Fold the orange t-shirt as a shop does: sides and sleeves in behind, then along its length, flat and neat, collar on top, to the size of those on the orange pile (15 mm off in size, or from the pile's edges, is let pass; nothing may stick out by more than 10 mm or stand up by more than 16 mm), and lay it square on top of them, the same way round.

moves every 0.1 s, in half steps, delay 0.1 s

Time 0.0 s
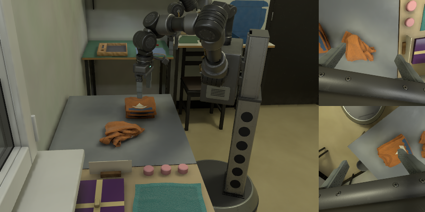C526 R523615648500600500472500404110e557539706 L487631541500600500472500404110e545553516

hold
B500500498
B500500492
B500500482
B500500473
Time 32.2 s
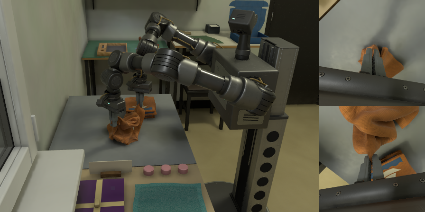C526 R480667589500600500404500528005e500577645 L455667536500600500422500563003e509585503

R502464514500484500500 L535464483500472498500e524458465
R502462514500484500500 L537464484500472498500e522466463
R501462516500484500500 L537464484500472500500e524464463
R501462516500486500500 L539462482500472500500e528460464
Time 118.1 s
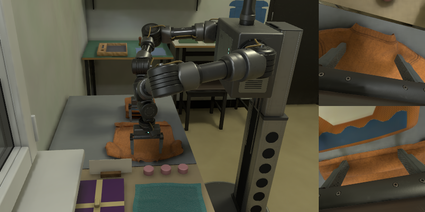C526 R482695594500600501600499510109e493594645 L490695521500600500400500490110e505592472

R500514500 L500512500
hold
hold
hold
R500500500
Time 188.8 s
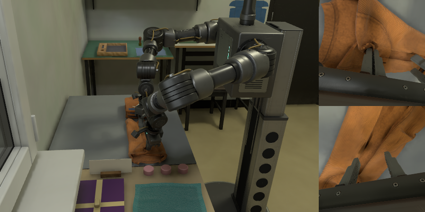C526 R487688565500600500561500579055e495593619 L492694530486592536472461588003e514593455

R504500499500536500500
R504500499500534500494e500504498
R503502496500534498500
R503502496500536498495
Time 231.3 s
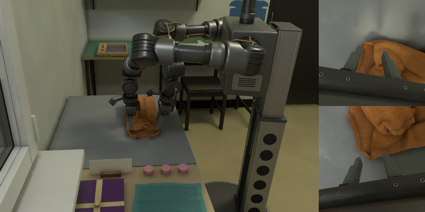C526 R502685567473596506492491599046e507584610 L470685563499600508489491599046e488579511

L502508500500502500500
hold
hold
hold
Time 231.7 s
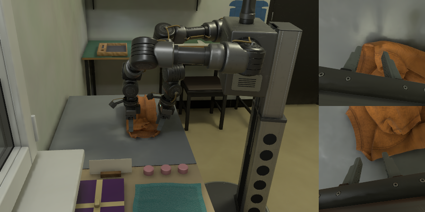C526 R503687567473596506491491599046e507586611 L470687563499600508490491599046e488580511

hold
R500506500 L500504502
R498514500500502500497 L500510502500500500503
R498520500500502498500 L500520502
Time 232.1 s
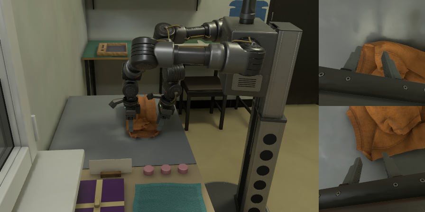C526 R503688567473596506491491599046e507587610 L470688563499600508490491599046e488581511

R498524498e498530510 L500526500
R498528498e501542508 L502528500
R500526500e501536508 L500526502
R502522502500500498500 L500522502
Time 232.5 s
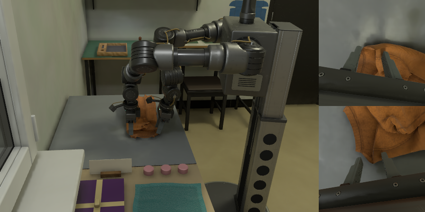C526 R502693567475596507492491599043e507594611 L470693563499600509490491599049e487585512

R500514500 L500516500
R500508500 L500508498500498500500
hold
hold
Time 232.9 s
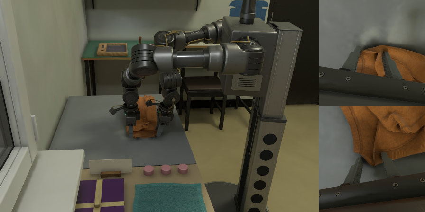C526 R502696567475597507492491599043e508596612 L470696563499600509490491599049e488587513

hold
R500500500 L500500500
R500502500 L500502500
R500504500 L500504500
L500504502
R498502500 L500504502
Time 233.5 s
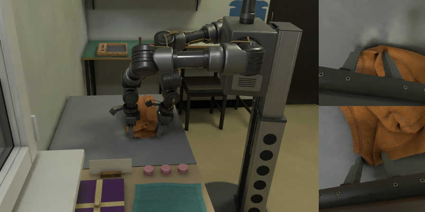C526 R502696567475597507492491599043e508596612 L470696563499600509489491599049e488587513

R498504500 L502504500
L502506500
R500504500
R499504504500500500490 L500504502500500500491
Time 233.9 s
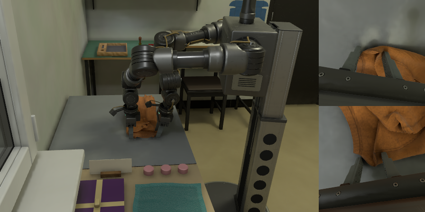C526 R502697567475597507492491599043e508597612 L470697563499600509489491599049e488588513

R499504506500500500490 L499502506
R498504510500500500490 L498502510500500500482
R498504512500500500490 L498500512
R498502512500500500490 L498500512500500500490
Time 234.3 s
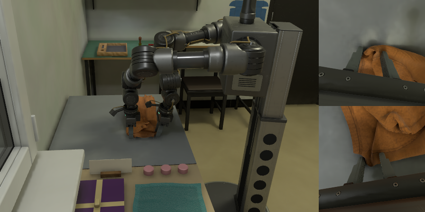C526 R502697568475597506492492599033e507597613 L470698565499600509489491599031e488589514

R498502512500500500490 L500502512
R498504510500500500490 L500504510500500500490
R498504510 L498502510
R498502510500500500490 L498504510500500500493
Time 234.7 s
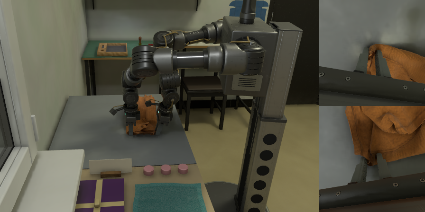C526 R501697570475597506492492599023e507597614 L470697567499600509490491599014e488589516

R498502510 L498504510500500500493
R498504510 L499504508
hold
R498504500500500500493
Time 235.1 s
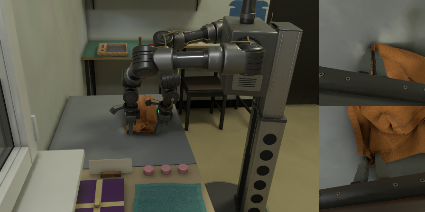C526 R501697572475597506492491599013e506597616 L470697569499600509490491599006e488589517

R498504500500500500493 L500504502500500500490
hold
R500504500
L498504500
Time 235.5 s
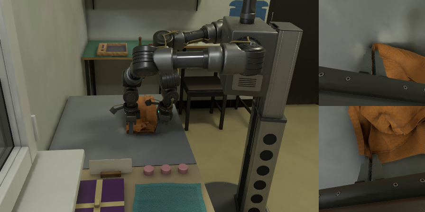C526 R501697572475597506492491599005e506597616 L470697569499600509490491599004e488589518

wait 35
R500498500 L498496500
R500490500 L498488502
R500480502500498500500 L497478504
R499472504 L499470504500502500500
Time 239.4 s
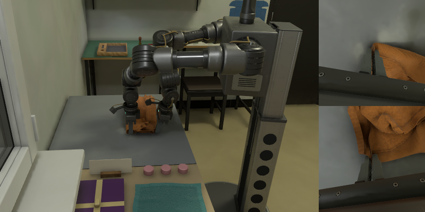C526 R501696572475597506492491599004e506595617 L469696569499600509490491599004e488587517

R499466506 L499464506
R498462510 L499462508498500500500
R498462514498500498500 L498462514
R497464518 L497464518496500499500
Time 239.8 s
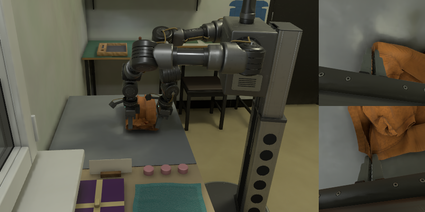C526 R501689573475597506491492599004e505591618 L469689570499600508490492599004e488583517

R497466520496500499500 L497466522
R496468524 L498468524
R496472528498500500500 L496470528498500500500
R495474530498500500500 L495472530
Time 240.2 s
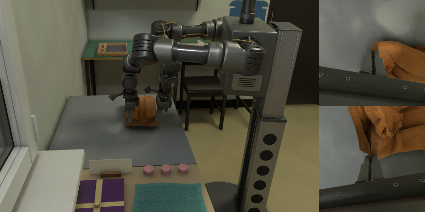C526 R500681578475597504491494599004e503584626 L469681575499600507490493599004e488578523

R495476534498500500500 L495476534496500499500
R495478534496498499500 L494478536496500499500
R494480536 L496480536496500499500
R496484536496500499500 L497482534496500499500
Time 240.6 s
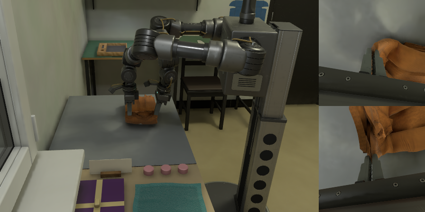C526 R499676585476597501490496599004e502580636 L467676582500600504490496599004e490575531

R496484536 L496484536496500499500
R494484536496500499500 L494486538
R494486538e502480549 L494486538498500500500
R494488538498500500500 L496486538496500501500e516492549
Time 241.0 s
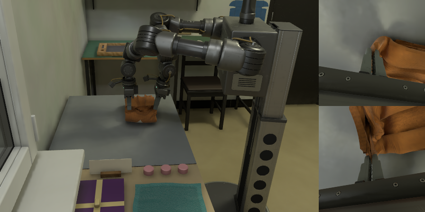C526 R498673591476597499490498599004e502578644 L466673588500600502490498599004e491575538

R496488538 L496486538
R496488538498500500500 L494488538
R496492540 L496494538
R494494540 L494494540
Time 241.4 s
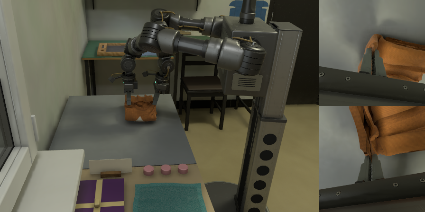C526 R497671599476597498490500599004e503575653 L465671596500600500490500600004e495574548

R494496538 L496494538e521522544
R497496534 L497496534e516520537
R498496526 L498498526
R497498518 L497498518
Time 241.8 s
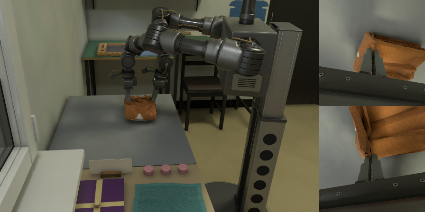C526 R496670607476597497490500599004e504574662 L465670604500600500490500600004e498577556

L501500508
R500500502 L500500502
hold
hold
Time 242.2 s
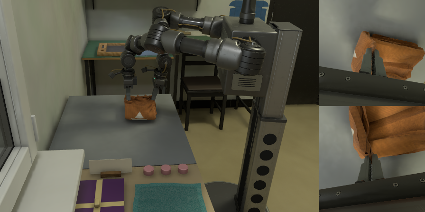C526 R496670610476597497490500599004e505574664 L464670607500600500490500600004e500578560

hold
hold
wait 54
L500500498
R500500498 L499500496 B500500499
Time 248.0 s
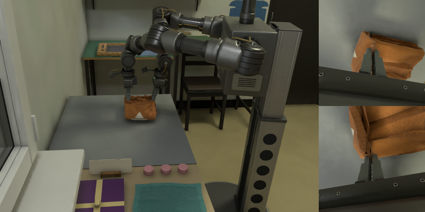C526 R496670610476597498490500599004e505574664 L464670607500600500490500600004e500578559

B500500497
R499500496500498500500 L499500496 B500500495
R499500496 L501500494498498500500 B500500493
R499500494500498500500 L499498492 B500500491
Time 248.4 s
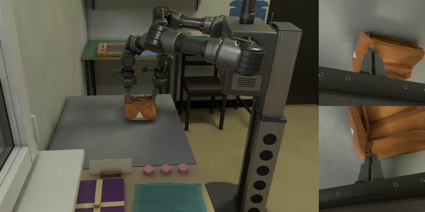C526 R496670610476597498490500600004e506574665 L464670607500600500491500600004e499578560

R497500491500498500500 L498498488500498500500 B500500490
R496500487500496500500 L497500483500496500500 B500500489
R497500483500496500500 L495500479 B500500487
R495500481500496500500 L496500477500496500500 B500500485
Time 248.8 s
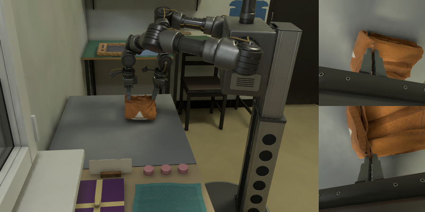C526 R496670611476597498491500600004e508574666 L465670609500600500492500600004e497577560

R495498481500496500500 L496498477500494500500 B500500484
R493498479500494500500 L496500473500494498500 B500500483
R494500477500494500500 L493500468500494500500 B500500482
R492500472500492500500 L492500464500494500500 B500500480
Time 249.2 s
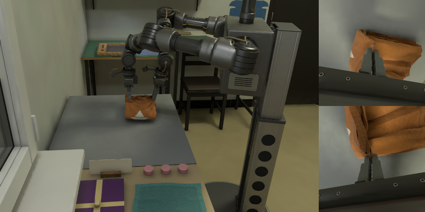C526 R497670612476597498492500600004e511574667 L465670610500600500493500600004e494577560

R491500470500492500500 L492498464500492500500 B500500479
R491500470500492500500 L492500462500492500500 B500500478
R491500470500492500500 L492500460500492500500 B500500478
R489500466500492500500 L491500456500492500500 B500500477
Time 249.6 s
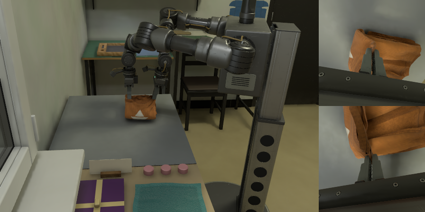C526 R497670613476597498493500600004e516575668 L465670611500600500493500600004e488575559

R490500464500492500500 L489500454500492498500 B500500476
R490498464500490502500 L489500454500490498500 B500500475
R488498464500490502500 L489500454500490500500 B500500475
R488500464500490500500 L489500452498490500500 B500500475
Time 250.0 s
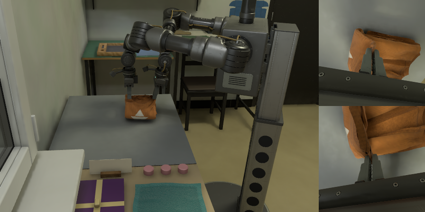C526 R497670614476597499493500600004e521576668 L465670612500600500493500600004e482575558

R488500462500490500500e491498466 L490498450498490500500 B500500475
R488500460498490500500e491498466 L488498449500490500500 B500500474
R488498460498490500500 L488500449500490500500 B500500474
R488500462500490500500 L490500450500490500500 B500500475
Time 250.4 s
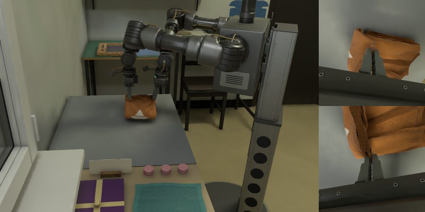C526 R497670614476597498493500600004e526576668 L465670612500600500494500600004e477574557

R486500461500490502500 L490500450500490500500 B500500475
R488500460500490500500 L488500447500490500500 B500500475
R488500462500490500500 L488500449500490500500 B500500476
R488500462500490500500 L490500450500490500500e487492455 B500500477
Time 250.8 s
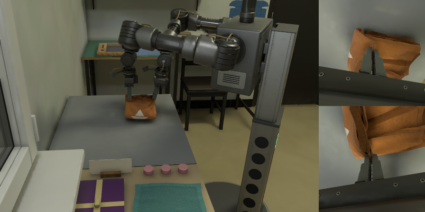C526 R497670613476597498493500600004e530576667 L465670612500600500494500600004e473574557

R488500462500490500500 L489500452498490500500 B500500477
R490498464500490500500 L489498452498490500500 B500500478
R490498464500490500500 L489498456500492500500 B500500479
R490500464500492502500 L491500456500492500500 B500500480
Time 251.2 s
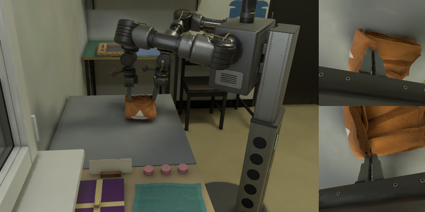C526 R497670613476597498492500600004e534577665 L465669611500600500493500600004e469573556

R489500466500492502500 L491500456500492500500 B500500481
R491500468500492500500 L490500458500492500500 B500500482
R490500472500492500500 L492500462500492500500 B500500484
R492500472500492500500 L493500465498492500500 B500500485
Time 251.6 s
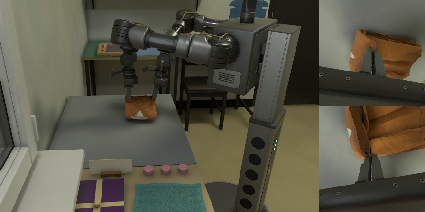C526 R496670612476597498492500600004e537577663 L465670610500600500493500600004e465572555

R492498474500494500500 L493500467498494500500 B500500486
R494498475500494500500 L493500470500494500500 B500500488
R493500479500494500500 L494500473500494500500 B500500489
R495500481 L494498475500494500500 B500500491
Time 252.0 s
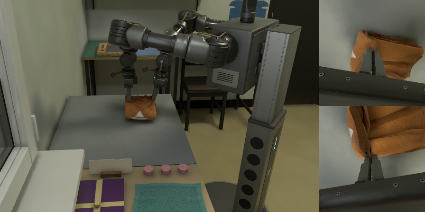C526 R496670611476597498491500600004e540578661 L465670608500600500491500600004e462573554

R495500483500496500500 L495498479500496500500 B500500493
R496500485500496500500 L497500481500496500500 B500500495
R496500487 L499500484 B500500496
R497500491500498500500 L498500488500498500500
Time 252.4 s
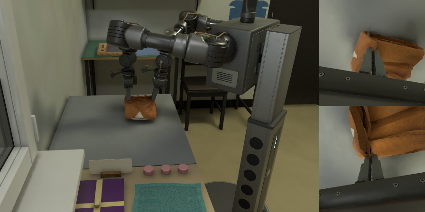C526 R496670610476597498490500599004e540578659 L464670607500600500490500600004e461573553

R499500494 L497500491
R499500494500498500500 L499500494500498500500
L499500496
L499498496
